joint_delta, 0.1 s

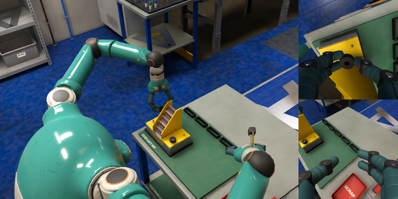R joints 105 115 -81 117 -44 45 -127, 470 -305 257, 49 59 -64, 77 -64 1, 34, tips 0 -26 145, 12 25 146, -12 26 146. L joints 104 69 -74 109 -74 82 41, 453 153 129, -4 -15 -99, 93 -38 2, 19, tips 0 18 145, 12 -16 146, -12 -19 146. Torso joints 444. Base. Camera -90 -722 1038, 37 67 -64, 84 -54 -8

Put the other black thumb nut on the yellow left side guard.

R500500500500499501501500t500501500i500500500m500500500 L506546493586491470690485t500489496i500507497m500509497 B500500500
